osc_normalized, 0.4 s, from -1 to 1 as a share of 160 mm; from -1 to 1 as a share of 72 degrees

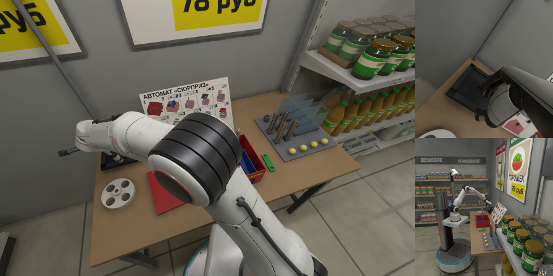R 384 640 78, 0 -1 -100, 87 50 0, 44, tips 22 34 176, 33 100 178, 9 98 178, -14 57 94, -30 55 85. Base. Camera 16 174 722, 63 12 -77, 19 -98 0

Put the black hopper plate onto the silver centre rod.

[-0.037, 0.028, -0.141, 0.000, 0.000, 0.000, 0.53, 0.001, 0.028, -0.003, 0.003, -0.016, 0.000, 0.000, -0.016, -0.003, 0.000, 0.002, -0.013, -0.003, 0.000, -0.007, 0.000, 0.000, 0.000]
